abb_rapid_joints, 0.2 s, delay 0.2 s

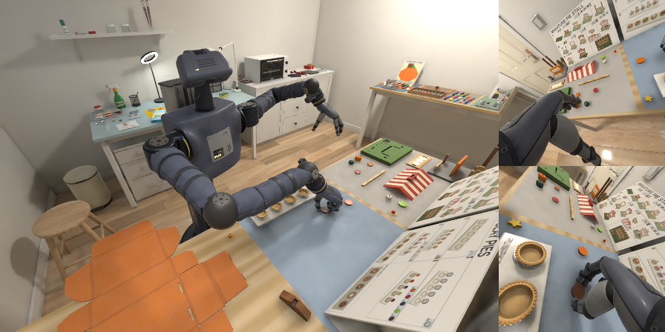R joints 84 10 -90 86 63 -58 38, 549 122 15, 0 0 -100, 70 71 0, 29, tips 15 23 124, 24 68 125, 6 66 126, -10 41 65, -22 39 59. L joints 95 105 -71 127 83 -80 35, 380 450 170, 0 0 -100, -98 -21 0, 96, tips 15 12 123, 21 -106 124, 4 -106 125, -13 -107 122, -28 -104 102. Torso joints 553. Base. Camera 701 -494 621, -54 62 -57, 76 64 -3
T_ROB_R: MoveAbsJ [84.2,9.6,-90.2,86.4,62.7,-57.8,38.1], vmax, fine, tool0;
T_ROB_R: g_MoveTo 28.9;
T_ROB_R: Set_thumb [14.9,22.8,124.4];
T_ROB_R: Set_index [23.8,67.6,125.1];
T_ROB_R: Set_middle [6.4,65.8,125.5];
T_ROB_R: Set_ring [-10.1,40.7,65.4];
T_ROB_R: Set_little [-21.6,39.0,59.3];
T_ROB_L: MoveAbsJ [95.2,104.6,-70.5,127.5,82.9,-79.8,35.1], vmax, fine, tool0;
T_ROB_L: g_MoveTo 96.0;
T_ROB_L: Set_thumb [15.1,12.0,123.1];
T_ROB_L: Set_index [21.1,-105.7,124.2];
T_ROB_L: Set_middle [4.0,-106.2,125.3];
T_ROB_L: Set_ring [-12.5,-106.9,121.6];
T_ROB_L: Set_little [-28.1,-104.4,102.2];
Set_torso [552.6];
Set_base [0.0,0.0,0.0];

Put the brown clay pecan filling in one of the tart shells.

T_ROB_R: MoveAbsJ [84.3,9.6,-90.2,86.4,62.7,-57.8,38.1], vmax, fine, tool0;
T_ROB_R: g_MoveTo 26.8;
T_ROB_R: Set_thumb [14.9,23.4,124.4];
T_ROB_R: Set_index [23.4,63.4,125.2];
T_ROB_R: Set_middle [5.6,66.2,125.4];
T_ROB_R: Set_ring [-10.2,40.7,65.6];
T_ROB_R: Set_little [-20.8,38.9,58.5];
